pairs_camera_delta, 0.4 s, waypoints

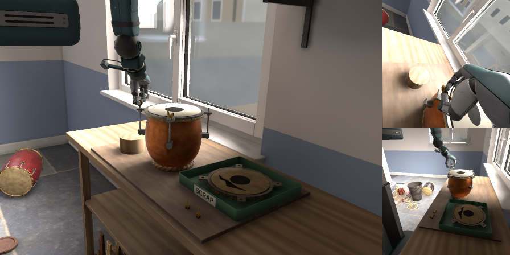R -177 -77 1131, -4 96 29, 29 -27 92, 2, tips 17 34 106, 18 57 108, 7 45 62. Camera 1274, 4 -95 -30

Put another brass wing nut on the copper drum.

position x=+0 y=+5 z=+1 rotation rx=+0.2 ry=+0.4 rz=+0.0 grip=-2 thumb thumb_x=+0 thumb_y=+4 thumb_z=-2 index index_x=+1 index_y=-6 index_z=-4 middle middle_x=+0 middle_y=+0 middle_z=+0
